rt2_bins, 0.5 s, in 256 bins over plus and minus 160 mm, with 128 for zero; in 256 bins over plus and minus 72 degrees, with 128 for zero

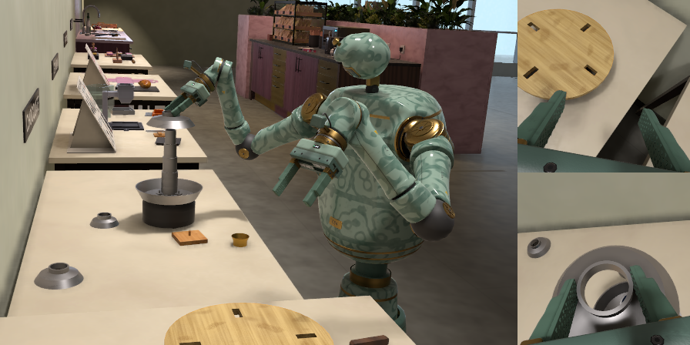R 470 -482 379, 79 -3 -61, -5 -100 -1, 56. L 551 374 348, 69 15 -71, 21 -98 0, 78. Base. Camera 1249 1429 708, -49 -84 -24, -87 49 5

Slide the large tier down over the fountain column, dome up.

0 121 113 101 127 128 125 146 128 128 128 128 128 128 74 128 128 128
